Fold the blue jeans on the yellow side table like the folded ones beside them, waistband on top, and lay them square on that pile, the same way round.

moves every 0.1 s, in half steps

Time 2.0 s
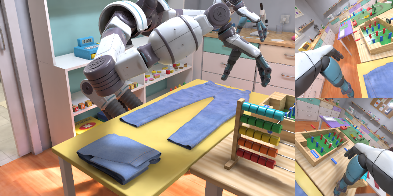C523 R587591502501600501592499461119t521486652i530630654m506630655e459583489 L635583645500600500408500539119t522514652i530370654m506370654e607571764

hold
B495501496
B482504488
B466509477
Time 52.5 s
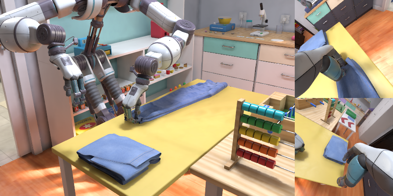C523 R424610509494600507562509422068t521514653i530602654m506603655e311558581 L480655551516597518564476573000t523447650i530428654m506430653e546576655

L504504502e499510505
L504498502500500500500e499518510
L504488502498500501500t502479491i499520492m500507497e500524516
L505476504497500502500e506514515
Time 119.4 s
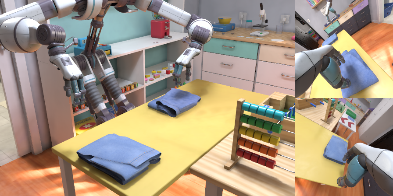C523 R424610509494600507562509422068t521514653i530602654m506603655e311559581 L542630610498600498565503576068t521486653i530398655m505398654e577578739

L523516528492500507500t500501500i500499500m500499500
L521516525494500506500
L520516523494500506500
L521514520494500506500
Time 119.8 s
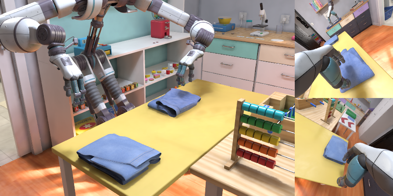C523 R424610509494600507562509422068t521514653i530602654m506603655e311558581 L546633615494600493565509575069t521487653i530397655m505397654e575580748

L518514520494500506500
L514512517495500503500
L512510514497500502500
L509510511498500504500
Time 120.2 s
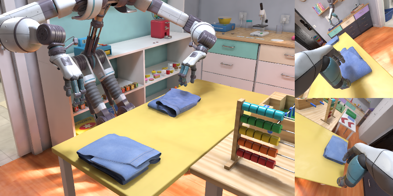C523 R424610509494600507562509422068t521514653i530602654m506603655e311558581 L549635618491599490565514575069t521487653i530397655m505397654e574581753

L508508509498500504500
L506506506
L505504504
hold
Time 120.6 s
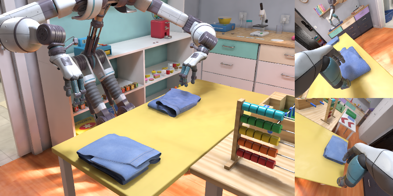C523 R424610509494600507562509422068t521514653i530602654m506603655e311558581 L550636619490599488565515575069t521487653i530397655m505397654e573582755

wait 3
R501500502
R502502503502502499500
R504504502503502498500
R506506503503502498500e503508498
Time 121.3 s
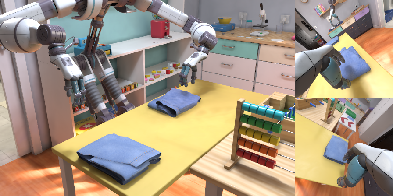C523 R425610509495600508562509422068t521514653i530602654m506603655e311559581 L550637619490599489565515575069t521487653i530397655m505397654e573581755

R508508507503502498500e504512500 Le503494501
R509508508503504498500e504512500
R512508509505504497500e505508497
R513512511507506496500e508516498
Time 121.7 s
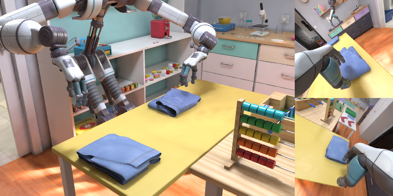C523 R427612511497599511560511421068t521514653i530602654m506603655e312561581 L550637619490599489565515575069t521487653i530397655m505397654e573581755

R516512512507506496500e510516497
R518516515510506497500e509514495
R521516516510506497500e510516494
R522516518509508495500e511520496
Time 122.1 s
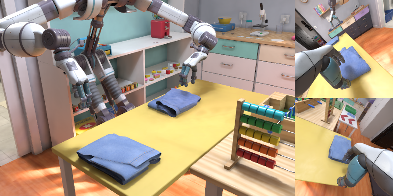C523 R431615514500599517557514419068t521514653i530602654m506603655e314564580 L550637619490599489565515575069t521487653i530397655m505397654e573581755

R524516518509508495500e511520496
R525518520511508496500e515522494
R528516521513510495500e517522493 L500498500
R532518523513510495500e518524492
